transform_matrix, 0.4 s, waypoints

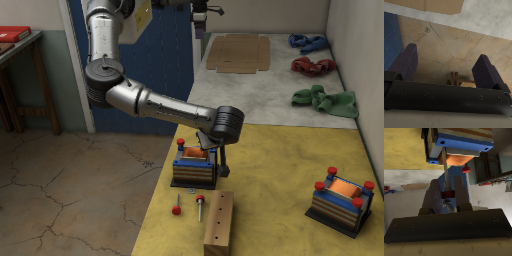R 392 -541 165, -32 59 -74, -88 -47 0, 23. L 262 364 179, 0 0 -100, 0 -100 0, 94. Base. Camera 488 -1437 793, -13 83 -54, 99 13 -4
right matrix: 0.349 -0.882 -0.317 0.392 -0.651 -0.472 0.594 -0.541 -0.674 -0.001 -0.739 0.165; gripper: 0.023
left matrix: 1.000 0.000 -0.001 0.262 0.000 -1.000 0.000 0.364 -0.001 0.000 -1.000 0.179; gripper: 0.094
base: 0.000 0.000 0.000

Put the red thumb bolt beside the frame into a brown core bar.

right matrix: 0.348 -0.885 -0.310 0.392 -0.654 -0.466 0.596 -0.541 -0.672 -0.005 -0.741 0.157; gripper: 0.001
base: 0.001 0.000 0.000
